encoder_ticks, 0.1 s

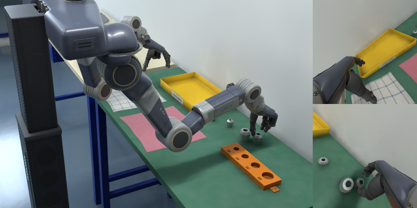R joints 5 38 -9 66 10 -67 -7, 648 -179 57, 0 0 -100, 99 17 0, 42, tips 15 19 124, 24 76 125, 6 76 125, -10 40 66, -21 39 59. L joints 27 23 0 109 16 -98 -20, 470 333 146, 0 0 -100, -100 0 0, 96, tips 15 12 123, 23 -106 124, 6 -106 125, -10 -40 67, -21 -39 60. Torso joints 653. Base. Camera -283 -1157 858, 40 78 -48, 90 -44 2
2108,2482,1948,2796,2160,1291,1964,42,15,19,124,24,76,125,6,76,125,-10,40,66,-21,39,59,2354,2304,2046,3292,2231,938,1825,96,15,12,123,23,-106,124,6,-106,125,-10,-40,67,-21,-39,60,653,0,0,2048

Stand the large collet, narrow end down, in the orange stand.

2108,2473,1948,2777,2159,1319,1960,34,16,26,123,24,71,125,6,72,124,-10,40,64,-21,39,59,2354,2304,2046,3292,2231,938,1825,96,15,12,123,23,-106,124,6,-106,125,-10,-40,66,-22,-39,60,654,0,0,2048
